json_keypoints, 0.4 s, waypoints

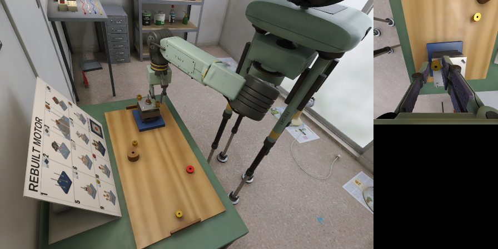R 543 -276 144, 0 0 -100, 90 -44 0, 26. Base. Camera 975 207 646, -58 -42 -69, -68 72 14
{"arm": {"points": [542.6, -276.1, 263.8, 522.4, -266.1, 143.8, 563.6, -286.1, 143.9]}, "base": [0.0, 0.0, 0.000]}

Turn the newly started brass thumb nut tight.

{"arm": {"points": [543.1, -275.5, 264.2, 534.9, -262.3, 144.2, 552.1, -289.0, 144.2]}, "base": [-0.2, -0.1, 0.000]}
